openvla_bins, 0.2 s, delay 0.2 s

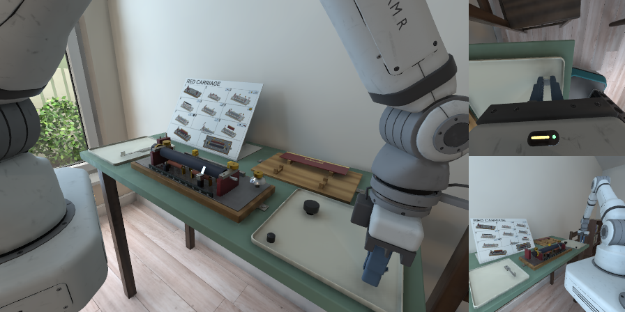R 208 173 325, -4 93 37, -56 29 -78, 13. Base. Camera 307, 4 -93 -37

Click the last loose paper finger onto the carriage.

104 104 140 128 103 119 0 128 128 128
